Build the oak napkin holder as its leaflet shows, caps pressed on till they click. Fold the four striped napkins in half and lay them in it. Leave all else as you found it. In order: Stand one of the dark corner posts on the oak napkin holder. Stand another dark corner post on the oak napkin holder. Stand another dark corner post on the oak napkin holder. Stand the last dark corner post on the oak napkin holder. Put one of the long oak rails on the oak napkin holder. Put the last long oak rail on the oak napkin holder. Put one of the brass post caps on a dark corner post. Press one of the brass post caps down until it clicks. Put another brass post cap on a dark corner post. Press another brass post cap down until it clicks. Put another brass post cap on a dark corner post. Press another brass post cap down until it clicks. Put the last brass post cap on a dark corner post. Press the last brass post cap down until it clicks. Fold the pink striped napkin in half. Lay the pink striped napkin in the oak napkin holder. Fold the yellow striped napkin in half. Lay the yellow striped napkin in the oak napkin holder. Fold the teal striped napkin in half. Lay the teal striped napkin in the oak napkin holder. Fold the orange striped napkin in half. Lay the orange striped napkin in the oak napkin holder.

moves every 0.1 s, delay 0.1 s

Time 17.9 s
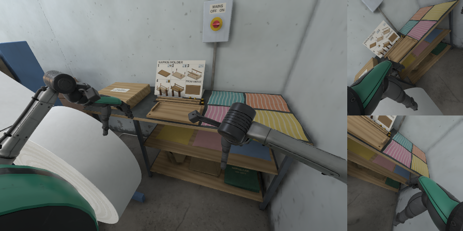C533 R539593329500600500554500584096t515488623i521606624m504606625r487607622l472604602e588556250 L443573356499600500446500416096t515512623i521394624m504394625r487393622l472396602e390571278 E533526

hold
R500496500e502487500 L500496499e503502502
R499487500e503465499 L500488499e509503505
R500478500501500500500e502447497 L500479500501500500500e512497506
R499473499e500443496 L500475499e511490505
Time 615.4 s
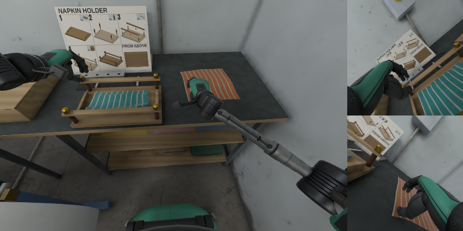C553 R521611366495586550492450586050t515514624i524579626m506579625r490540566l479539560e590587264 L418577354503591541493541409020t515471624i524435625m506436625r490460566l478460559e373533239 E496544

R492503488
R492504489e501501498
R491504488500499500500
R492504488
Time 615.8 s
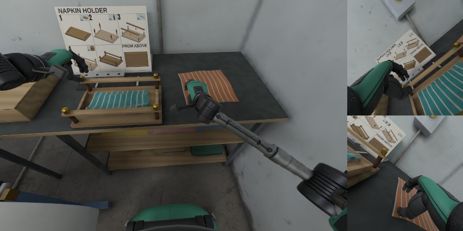C553 R518611362495587550490450586050t514514624i524579626m506579625r490540566l479539560e590587263 L418577354503591541493541409020t515471624i524435625m506436625r490460566l478460559e373533239 E496544

R492504488499499500500
R492504488499498501500t504489499
R491504488
R492504488499499500500
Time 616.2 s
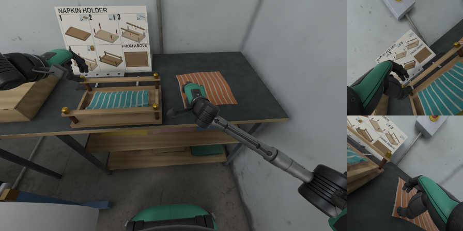C553 R515611357494587550489450586050t514514624i524579626m506579625r490540566l479539560e590588262 L418576354503591541493541409020t515471624i524435625m506436625r490460566l478460559e373533239 E496544

R491503488499499500500t504490500
R492503488499499500500
R492503488499499500500t503492501
R492503488499499500500t503493501
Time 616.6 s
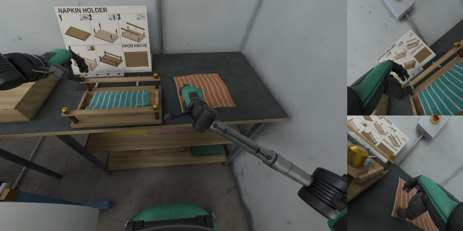C553 R512611353493587549487450586051t516513623i524579626m506579625r490540566l479539560e590589260 L418576354503591541493541409020t515471624i524435625m506436625r490460566l478460559e373533239 E496544

R492503488t503494501
R492504489499498500500
R491503488
R491503488t504493500
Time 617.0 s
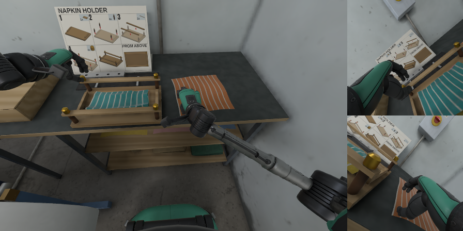C553 R510611349492587548486451586049t515515624i524579626m506579625r490540566l479539560e589590259 L418576354503591541493541409020t515471624i524435625m506436625r490460566l478460559e373533239 E496544

R491503488500499501500
R492503488
R492503488499498500500
R492503489t503492501
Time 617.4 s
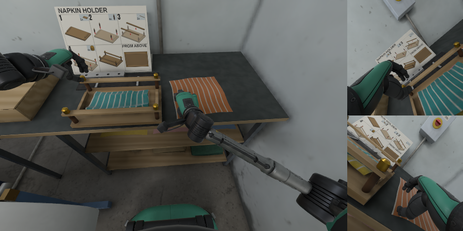C553 R507611345491587548485451586049t515516624i524579626m506579625r490540566l479539560e589591258 L418576354503591541493541409020t515471624i524435625m506436625r490460566l478460559e373533239 E496544

R493503489
R493503490500499500500
R494503491
R495503492499499500500t503491501e500500500
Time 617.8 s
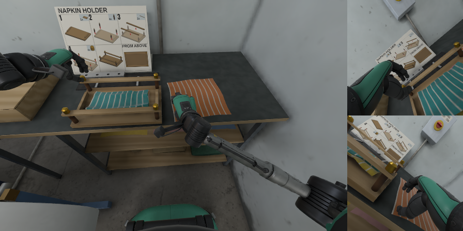C553 R504611341491587548483451586048t516516624i524579626m506579625r490540566l479539560e588592256 L418576354503591541493541409020t515471624i524435625m506436625r490460566l478460559e373533239 E496544

R496503494t503490500
Rt502490500
Rt502489500
hold
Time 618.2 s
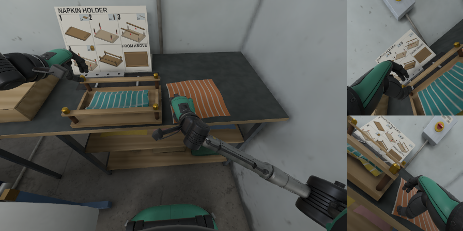C553 R503611339490588547482452586048t515516624i524579626m506579625r490540566l479539560e588592257 L418576354503591541493541409020t515471624i524435625m506436625r490460566l478460559e373533239 E496544

hold
R499503498t502489501e496505493
Re488514481
Re480520472
Rt502489500e475521467
Rt502488500e472519466
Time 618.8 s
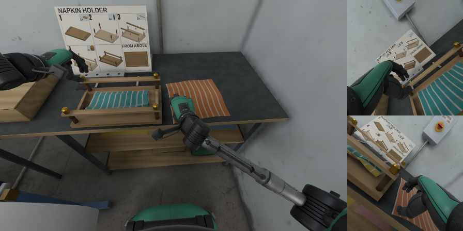C553 R502611339490588547482452586048t515516624i524579626m506579625r490540566l479539560e584596251 L418576354503591541493541409020t515471624i524435625m506436625r490460566l478460559e373533239 E496544

Re469517466
R500504498t502488500e470514469
Re480508480
Rt502487500
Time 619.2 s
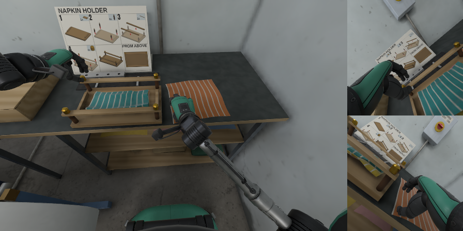C553 R502611339490588547482452586048t515516624i524579626m506579625r490540566l479539560e572603239 L418577354503591541493541409020t515471624i524435625m506436625r490460566l478460559e373533239 E496544

hold
hold
R500502499t502482499i500505500m500504500 L505499500t500506500i500495500m500494500
R500499499t502475498i500510500m500510500 L512499500t500511500i500489500m500489500
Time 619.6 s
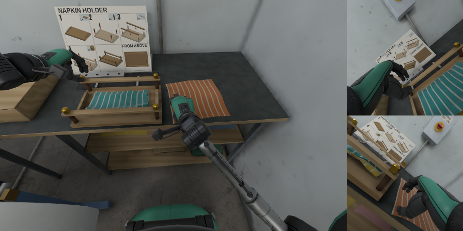C553 R502611339490587547482451586048t516516624i524579626m506579625r490540566l479539560e570603237 L418576354503591541493541409020t515471624i524435625m506436625r490460566l478460559e373533239 E496544

R500494499t502470496i500512500m500512500 L521499500501500500500t500514500i500486500m500486500
R502492499t501472496i500509500m500509500 L528499500502499500500e504498515
R508490499 L535498500t500506500
R515489500t499493498 L540497500502500500500
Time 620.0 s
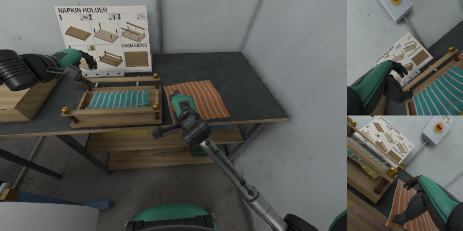C553 R503608339490588547482452586088t517488622i524592626m506591625r490540566l479539560e570603238 L428576354503591542494542410048t515484624i524421625m506422625r490460566l478460559e374533242 E496544

R523491499t498512503 L543498500502500500500
R528496499t498516503 L544498500
R531499498t498514503 L544497500502499500500
R531500498 L544498499
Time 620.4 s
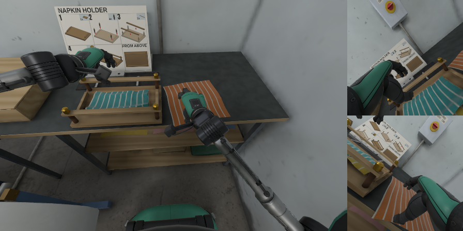C553 R513605339490588547482452586080t515497624i524592626m506592625r490540566l479539560e576602236 L445575354503590544494544411050t515486624i524421625m506421625r490460566l478460559e378534253 E496544

R531500498 L544499499502500500500e518501531
R530500498499500500500 L543500498502500500500e520501531
R530499498t500501500 L542501496502500500500e521503529
R530499498 L540504494502500500500e522506527
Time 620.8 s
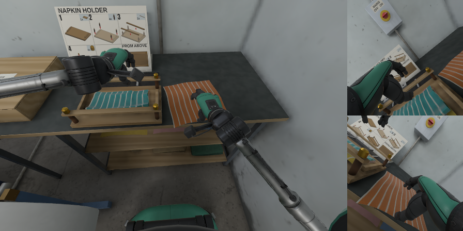C553 R525605338490588546482452586077t515500624i524592626m506592625r490540566l479539560e587598232 L463574354502588547495547412050t515486624i524421625m506421625r490460566l478460559e385535266 E496544

R531499498 L539505492503500500500e522507524
R531500498 L537507490503500499500e523509522
R530501499 L537507489503500499500e525509522
R528503499499500499500 L536509489502500500500e526510521
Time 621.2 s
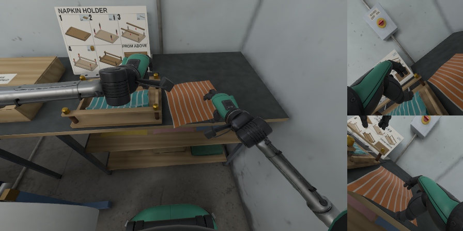C553 R538605337490588546482453586076t515501624i524592626m506592625r490540566l479539560e597592228 L479577351503586550495551414050t515486624i524421625m506421625r490460566l478460559e394538276 E496544

R524503500 L536510488502500500500e528511520
R522504501 L534511487503500500500e528511517
R520506501 L531515486503500500500e525514514
R520506501 L526518485503500500500e523515511
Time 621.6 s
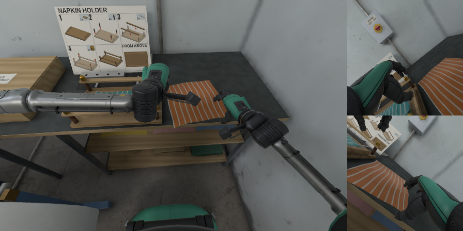C553 R548607337490589545482454587076t515501624i524592626m506592625r490540566l479539560e605586224 L494581346503584554495554416050t515486624i524421625m506421625r490460566l478460559e406543284 E496544

R520507501 L520522485e519515507
R519508501 L514523485e514514504
R514509501 L509524485501500500500e510514501
R509512500 L506525485502500500500e508515500
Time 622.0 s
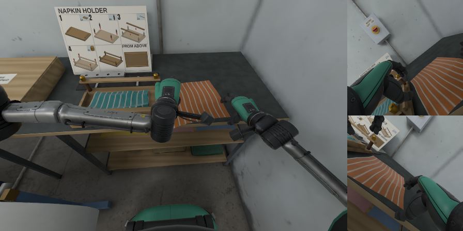C553 R556610337490589545482454587076t515501624i524592626m506592625r490540566l479539560e609581222 L501590340503583555495555417050t515486624i524421625m506421625r490460566l478460559e414548287 E496544

R504511500 L505525486e507515499
R501511499 L504526486e507515498
R500510500 L504526488501500500500e507514498
R500508500 L503525490e506513497
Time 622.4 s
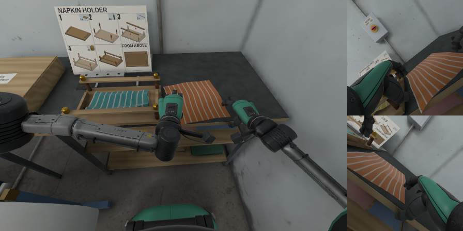C553 R558615337491589545482454587076t515501624i524592626m506592625r490540566l479539560e608581220 L503601334503582557495557418050t515486624i524421625m506421625r490460566l478460559e417555287 E496544

R500506500 L502523493e505512497
R500504500 L501519495e504509498
R500503500 L500518498
L500518499
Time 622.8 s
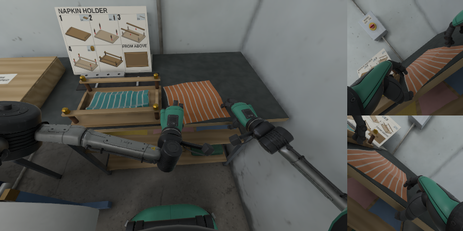C553 R558617338491589545482454587076t515501624i524592626m506592625r490540566l479539560e607582220 L504610331503582558495558419050t515486624i524421625m506421625r490460566l478460559e420560286 E496544

L500515499
L500513499
L500509500
L500507500
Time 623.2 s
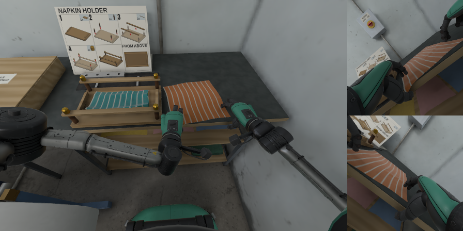C553 R558617338491589545482454587076t515501624i524592626m506592625r490540566l479539560e607583220 L504616331503582558495558418050t515486624i524421625m506421625r490460566l478460559e421563285 E496544

hold
hold
hold
R500500499 L500501498501500499500
R500501499 L500502497503500499500
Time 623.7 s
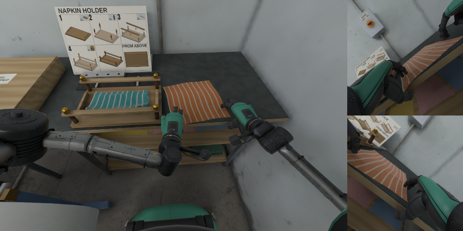C553 R558617338491589545482454587076t515501624i524592626m506592625r490540566l479539560e607583220 L504617331503582558495558418050t515486624i524421625m506421625r490460566l478460559e421564285 E496544

R499502498501500500500 L499503496506501500500e503502500
R498503498 L499504495507501500500
R498504497501500500500 L500505494509501499500
R498505497501500501500 L500507493509501499500
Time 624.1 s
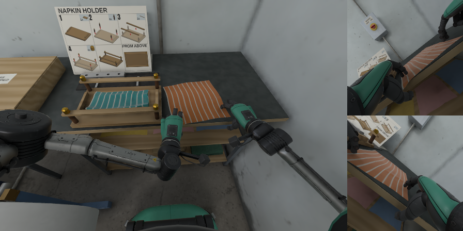C553 R557618337491588546482453586076t515501624i524592626m506592625r490540566l479539560e606583219 L504619330504577563495563423050t515486624i524421625m506421625r490460566l478460559e422565284 E496544

R499505498 L500507494506501500500
R500505499 L500505497
R500504499 L500504499
R500503499 L500504499
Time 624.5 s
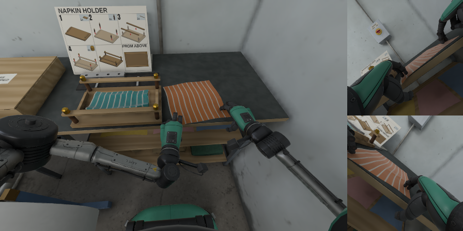C553 R557620336490588547483452586076t515501624i524592626m506592625r490540566l479539560e605584217 L504621328505572570494570429050t515486624i524421625m506420625r490460566l478460559e423568283 E496544

R500502500 L500504499
R500502500 L500504500m500502501
R500502500 L500504500499500500500i500502501m500503501
Li500503501m500504501
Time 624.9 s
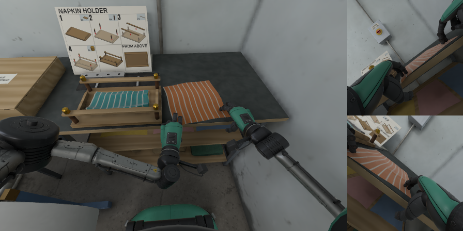C553 R557621336490587547483452586076t515501624i524593626m506593625r490540566l479539560e604585217 L504621328505571570495570429052t515486624i524419625m506418625r490460566l478460559e423568283 E496544

Ri500499500
Li500504500m500505500
Ri500498500 Lm500505500
R500502500500500500500 Lm500506499
R500502499501500500500m500498501 L500504501499500500500i500504499
R501503498502500500500 Li500505499m501506499
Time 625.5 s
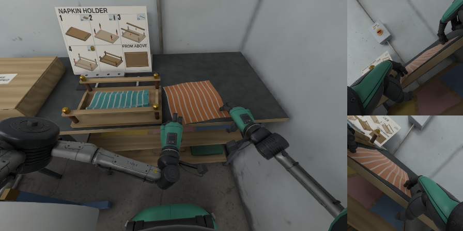C553 R557621336490587548483451586077t515501624i524593625m506593625r490540566l479539560e604585217 L504621328505571571495571430052t515486624i524419626m506418626r490460566l478460559e423569283 E496544

R501503498502500500500 L500505499500500500500m501506499
R501504497503500501500i500497500 L500505499501500501500m500506500
R501504495504499501500m500496500 L500505498501500501500m500507500
R501505494506499501500m500495500 L500505497501501500500i500505500
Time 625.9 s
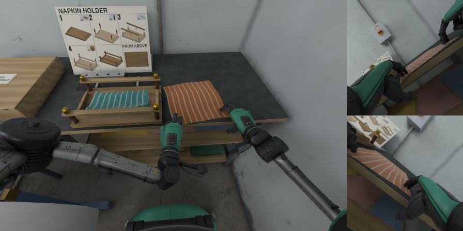C553 R557622335489585551483448583078t515501624i524593625m506595626r490540566l479539560e602586214 L504621328505569572496572431052t515486624i524420625m507419625r490460566l478460559e424569283 E496544

R501505493506500501500 L500505497502501500500m500508499
R501505493507500502500i500497500m500494499 L501505497502500500500
R501505493508500502500 L501505496502500500500i500506500m500509498e505502501
R502506492508500502500m500494499 L501505496503500500500m500510498
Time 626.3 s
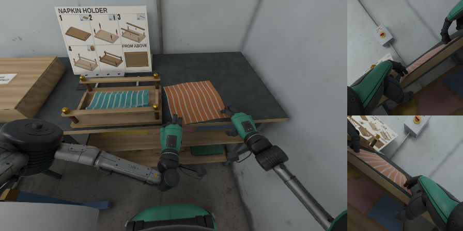C553 R557622333487580559484440578077t515501624i524593625m506594626r490540566l479539560e597588207 L504622327505566575495575434052t515486624i524419625m507418626r490460566l478460559e425570282 E496544

R502506491508500502500 L500505496503500500500i499507500
R501506492508499501500i500497501 L500505496503500500500
R501506492508499501500 L500505496503501500500i499507499m499510498e500509494
R501506492508500502500i500496501m501494500 L501505496503501500500i499508499e499511492
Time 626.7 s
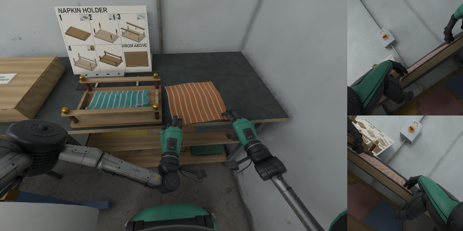C553 R558623331485571568485430570077t515501624i524593625m506594625r490540566l479539560e589591201 L504622327506561579496579439052t515486624i524419626m507419626r490460566l478460559e426571282 E496544

R502506492508500502500 L500504495503500500500e499511492
R502506493508500502500m500493501 L500504495503500500500m500510498e500510492
R502505493507500501500i500495501 L500505496502500500500m500510498e499509492
R501505494506500501500 L500505497502500500500m500510498e499509492
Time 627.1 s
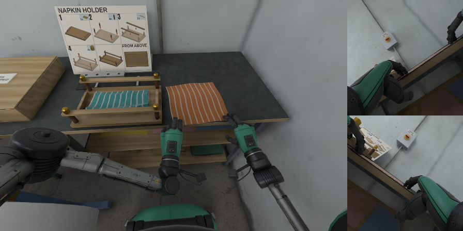C553 R558625328483562577487422561077t515501624i524593625m507593625r490540566l479539560e581592197 L504622326506556582496583444051t515486624i524420626m506420626r490460566l478460559e426575279 E496544

R501505494505500501500 L500504496502500500500e499508493
R501505496504500501500 L500504496e499506495
R501504496503500501500i500494500m500492499 L500504497501500501500m500511497
R501504497502500500500 Li499507499
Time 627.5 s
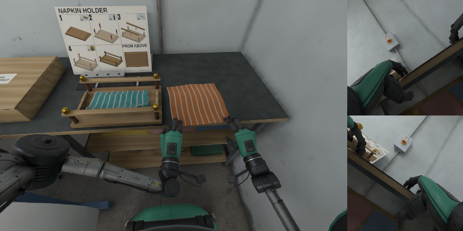C553 R558625327482555581488417554077t515501624i524594626m506594626r490540566l479539560e577593196 L504622325506553584497585447050t515486624i524421626m506420626r490460566l478460559e426578277 E496544

R501503498501500500500 L500504497
Ri499494500m500492499 L500504497499501500500
hold
Ri499494500
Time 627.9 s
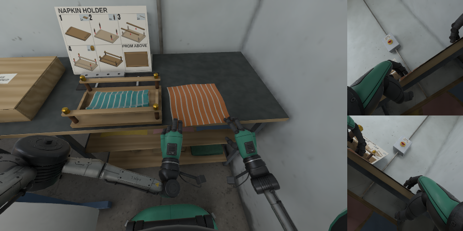C553 R558625326481553583489415551077t515501624i524593625m506593625r490540566l479539560e576594196 L504622325506552585497585448050t515486624i523421625m506421625r490460566l478460559e426578277 E496544

R501503498
hold
R501500499497500499500i499494501
R501497499496500499500 Li500506499
R500495501
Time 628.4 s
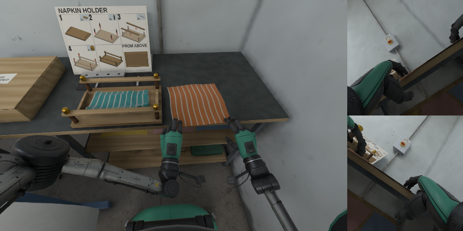C553 R558625326481554582488416552076t515501624i524592625m506592625r490540566l479539560e576594196 L504622325507552585497586448050t515486624i523421625m506421625r490460566l478460559e426578277 E496544

R500495504
R500495507499500500500i500497500m500497500
R500496510i500501500m499500500
R499498511i501504500m500505501
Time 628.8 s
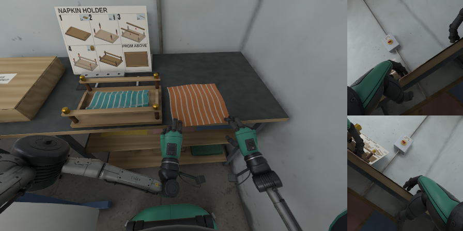C553 R558623327482556581488417555070t515501624i523587626m506586625r490540566l479539560e578593196 L504622325506552585497586448050t515486624i524421625m506421625r490460566l478460559e426578277 E496544

R499501511i501505500m500506501
R499502510
R499504507
R499505504 Lm499510498
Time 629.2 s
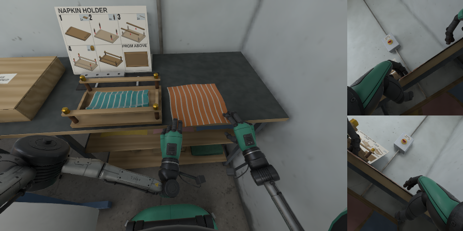C553 R558623332482556581488417555075t515501624i524591626m506591626r490540566l479539560e579595200 L504622325506552585497585448050t515486624i524421625m506421625r490460566l478460559e426578277 E496544

R500505502
R500504501 Li500505500
R500504500
R500503499
